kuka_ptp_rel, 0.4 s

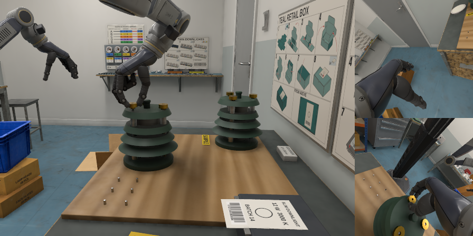R joints 47 69 -91 74 102 -102 -119, 409 -227 192, 0 0 -100, -85 52 0, 17, tips 15 32 123, 24 63 124, 5 64 125, -10 43 56, -22 41 51. L joints 17 9 1 119 11 -92 -15, 435 274 224, 0 0 -100, -100 0 0, 96, tips 15 12 123, 21 -106 124, 4 -106 125, -13 -107 122, -28 -104 102. Torso joints 692. Base. Camera 1 -786 321, 69 68 -25, 70 -72 0

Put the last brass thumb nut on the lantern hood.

R: PTP_REL {A1 -0.08, A2 -0.35, A3 -0.18, A4 -0.41, A5 -0.35, A6 0.21, A7 -0.39}
R: GRIP(1.9)
R: SET_thumb({thumb_x 0.9, thumb_y 0.6, thumb_z 0.2})
R: SET_middle({middle_x -0.4, middle_y -0.8, middle_z -1.1})
L: PTP_REL {A1 -0.02, A2 0.04, A3 -0.01, A4 -0.05, A5 -0.02, A6 0.00, A7 0.02}
